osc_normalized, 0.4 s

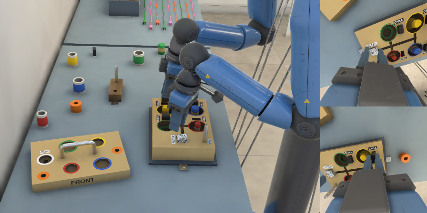R 328 -98 98, 21 0 -98, 0 -100 0, 12. L 303 89 113, 12 -8 -99, -50 -86 0, 28. Base. Camera 398 1070 827, -4 -83 -56, -100 2 4

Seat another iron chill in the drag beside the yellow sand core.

[0.007, 0.002, -0.045, 0.008, 0.020, 0.000, 1.00, 0.000, 0.000, 0.000, 0.000, 0.000, 0.000, 0.40, 0.000, 0.000, 0.000]
